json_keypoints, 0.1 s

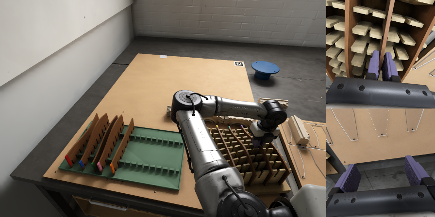R 379 -360 220, 0 0 -100, 0 -100 0, 94. L 460 67 126, 0 0 -100, 26 -97 0, 12. Camera -130 357 756, 75 16 -64, 20 -98 -1
{"right": {"points": [379.0, -359.8, 340.1, 379.1, -302.8, 220.0, 379.1, -416.8, 220.1]}, "left": {"points": [459.7, 67.0, 245.9, 463.7, 52.1, 125.9, 455.6, 82.8, 126.0]}}

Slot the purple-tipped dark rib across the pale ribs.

{"right": {"points": [378.8, -359.8, 340.1, 378.8, -302.8, 220.1, 378.8, -416.8, 220.1]}, "left": {"points": [459.9, 67.3, 263.2, 464.1, 52.3, 143.1, 456.0, 83.0, 143.2]}}
